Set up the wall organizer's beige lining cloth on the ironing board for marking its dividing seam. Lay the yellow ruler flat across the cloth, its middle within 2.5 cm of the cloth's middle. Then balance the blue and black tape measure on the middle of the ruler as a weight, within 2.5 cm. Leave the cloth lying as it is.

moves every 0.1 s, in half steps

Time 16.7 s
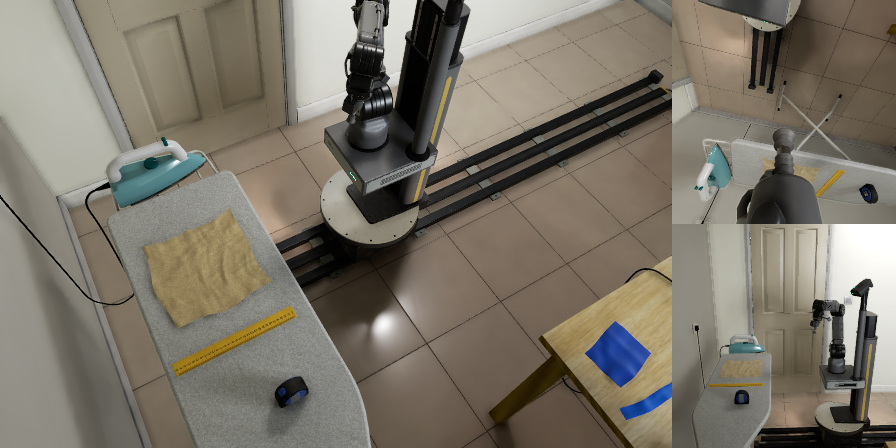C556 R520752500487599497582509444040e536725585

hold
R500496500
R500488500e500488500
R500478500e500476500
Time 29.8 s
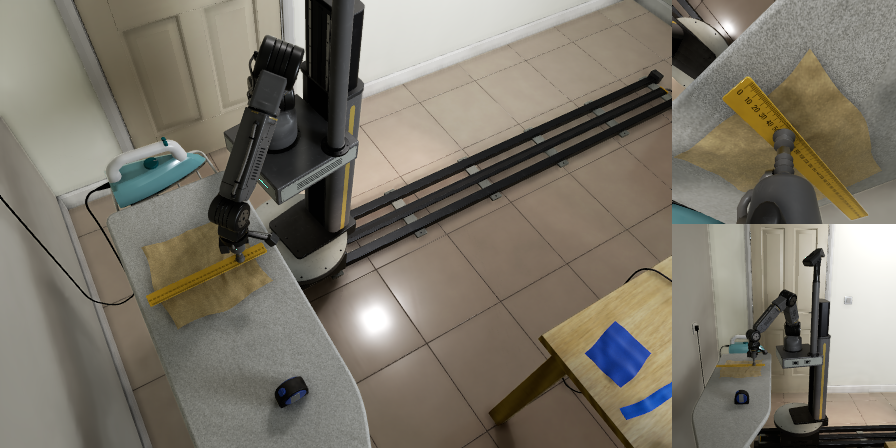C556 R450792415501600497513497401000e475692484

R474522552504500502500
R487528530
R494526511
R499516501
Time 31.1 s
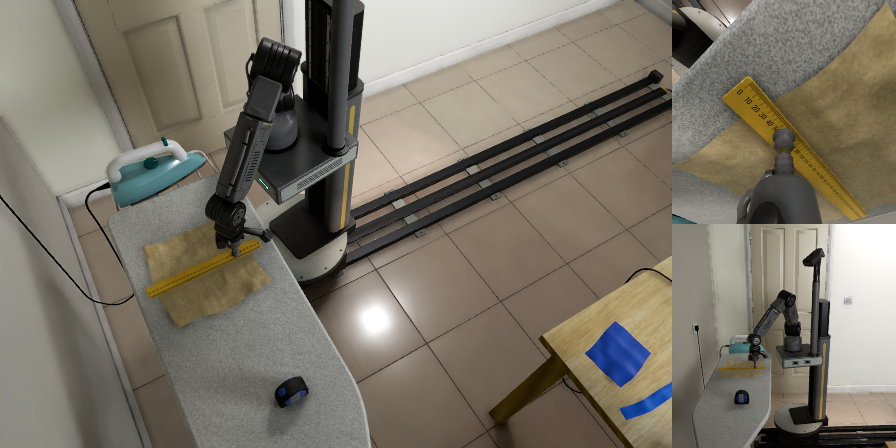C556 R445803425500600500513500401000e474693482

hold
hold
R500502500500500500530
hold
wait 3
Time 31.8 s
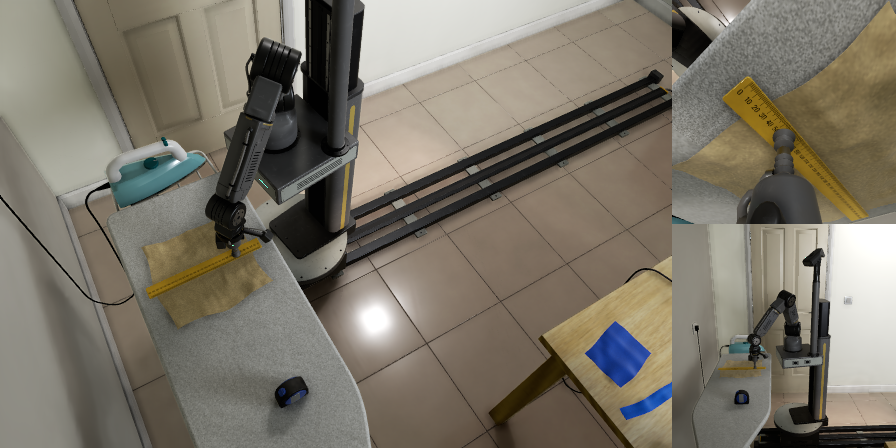C556 R445803425500600500513500401000e474693482

hold
hold
hold
hold
hold
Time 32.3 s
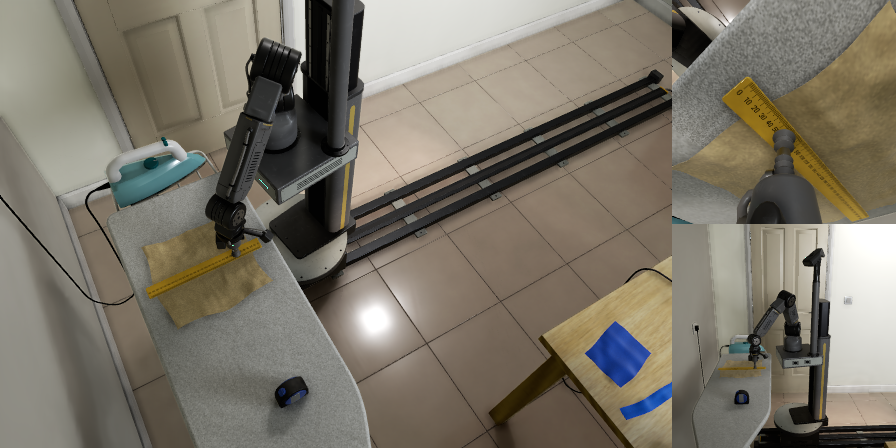C556 R445803425500600500513500401040e474693481

R500492500
R500484500500502500500
R500478500497506497500
R500472500495510497500
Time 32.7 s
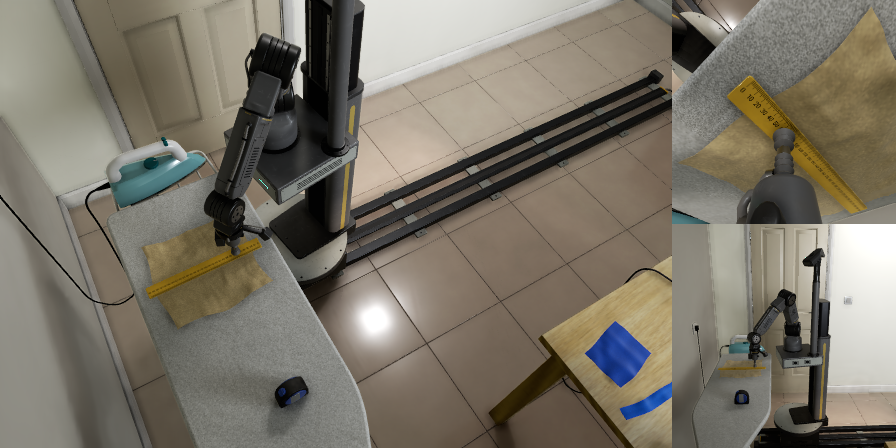C556 R445799425501600498509498400040e474692483

R500466500493516495500
R500462500491520492500
R499458499488524489500e494478535
R500452500487528488500
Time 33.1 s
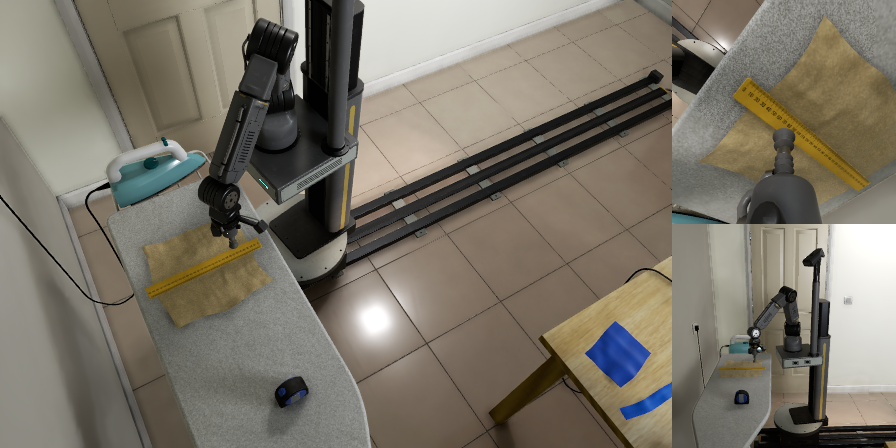C556 R445791425506599490493490401040e472687490

R501448499487532488500
R500448494487532485500
R505450485485532484500
R510454478487532482500
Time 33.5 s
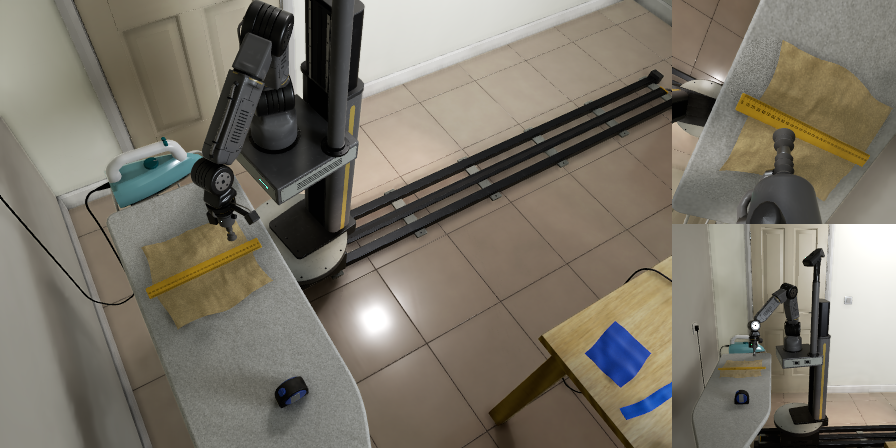C556 R446779423513596476467482407040e469683499

R515466468488532481500
R518478457488532481500
R520492450488530481500
R520502450490530480500
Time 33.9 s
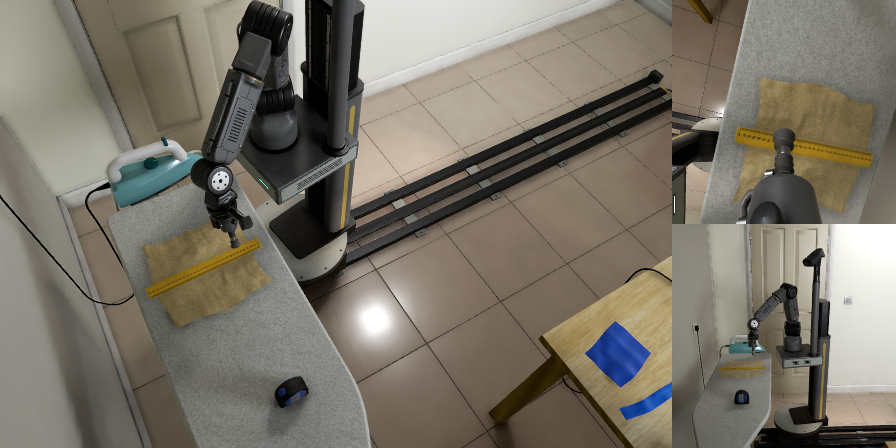C556 R449775413520591464443481420040e469683499

R520506450490530477500e507514472
R521508452490530477500e506514471
R521510452490528477500e502514472
R520510453490528474500e499516472
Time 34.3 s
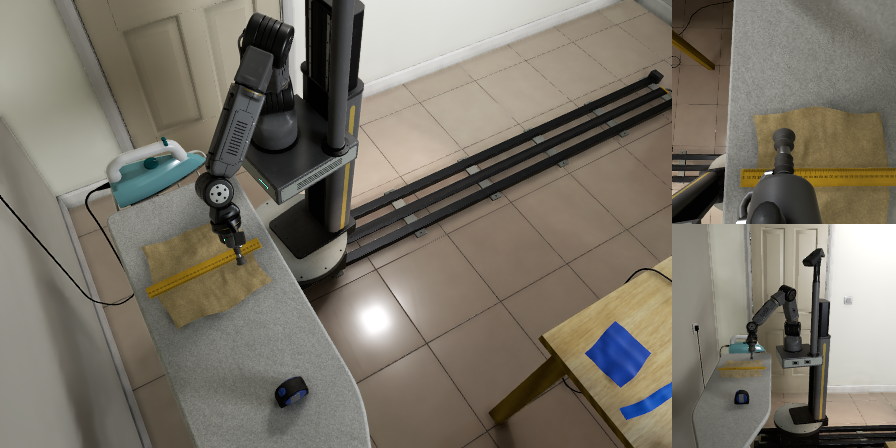C556 R453777404526585454426487434040e470686493

R520510453492528473500
R521510452492526473500
R521510452492524473500
R520510450493524471500
